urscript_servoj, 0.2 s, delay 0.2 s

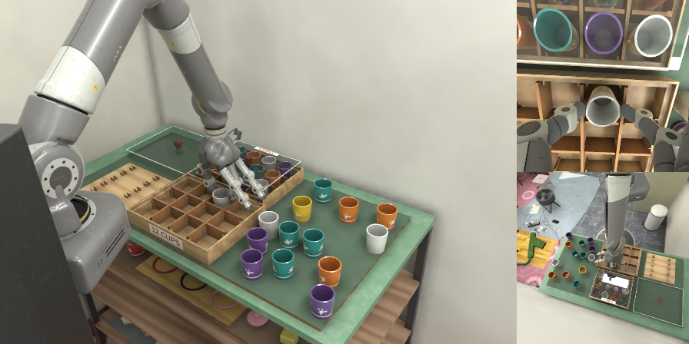R joints 21 42 4 111 -14 32 94, 539 -156 88, 0 0 -100, -43 -90 0, 52, tips 0 -39 176, 30 121 160, 0 37 179, -30 123 158. Torso joints 847. Base. Camera -530 -535 835, 83 21 -52, 22 -98 -5
servoj([0.3690, 0.7299, 0.0670, 1.9328, -0.2485, 0.5614, 1.6425])
rq_move(168)
set_thumb([0.000, -0.039, 0.176])
set_index([0.030, 0.121, 0.160])
set_middle([0.000, 0.037, 0.179])
set_ring([-0.030, 0.123, 0.158])
set_torso([0.847])
set_base([0.000, 0.000, 0.0000])

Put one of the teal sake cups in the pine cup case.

servoj([0.4584, 0.6699, 0.1091, 1.9566, -0.3005, 0.6053, 1.4495])
rq_move(145)
set_thumb([0.000, -0.046, 0.176])
set_index([0.030, 0.124, 0.158])
set_middle([0.000, 0.044, 0.179])
set_ring([-0.030, 0.124, 0.158])
set_base([0.000, 0.000, 0.0001])
